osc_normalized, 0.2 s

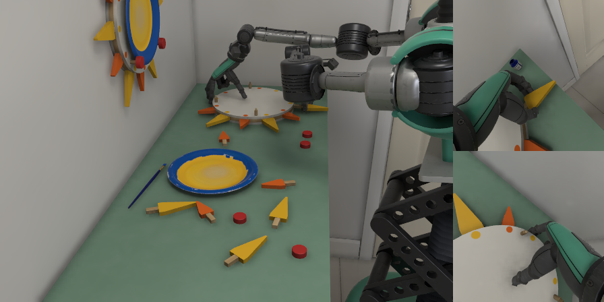R 721 -183 33, -19 -6 -98, 95 25 -20, 96, tips 16 -12 123, 23 106 124, 6 106 126, -10 40 66, -21 39 60. L 467 -253 25, 1 0 -100, -11 99 0, 32, tips 16 -23 124, 24 -69 125, 7 -70 125, -10 -43 56, -22 -42 51. Base. Camera 18 1131 603, 42 -78 -46, -89 -46 -3

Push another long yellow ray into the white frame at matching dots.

[-0.023, -0.005, 0.000, 0.000, 0.000, 0.000, -1.00, 0.000, 0.000, 0.000, 0.000, 0.000, 0.000, 0.000, 0.000, 0.000, 0.000, 0.000, 0.000, 0.000, 0.000, 0.000, 0.008, 0.006, 0.003, 0.000, 0.000, 0.000, 0.64, 0.002, -0.078, -0.031, -0.003, 0.036, -0.016, -0.001, 0.032, -0.010, 0.000, 0.000, 0.000, 0.000, 0.000, 0.000, 0.000, 0.000, 0.000]
